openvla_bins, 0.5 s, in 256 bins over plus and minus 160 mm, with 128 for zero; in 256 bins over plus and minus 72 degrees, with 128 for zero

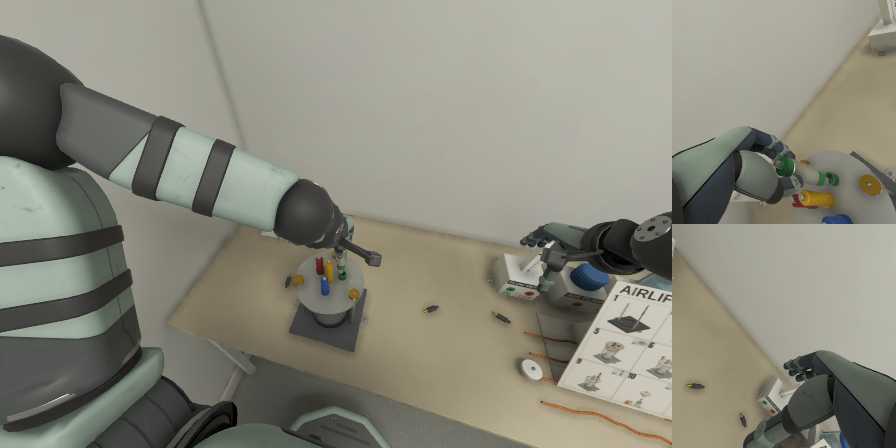R 349 69 423, 0 67 74, 27 -71 65, 81, tips 13 -10 103, 18 89 104, 3 90 105, -11 90 102. L 13 53 514, -1 68 73, -29 70 -65, 16, tips 12 -25 104, 20 -55 105, 5 -54 105, -8 -36 47. Base. Camera 717, 0 -68 -73

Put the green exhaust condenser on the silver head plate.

128 128 128 128 128 128 255 128 128 128 128 128 128 128 128 128 128 128 128 129 129 131 128 128 128 4 128 128 128 128 128 128 128 128 128 128 128 128 128 128 128
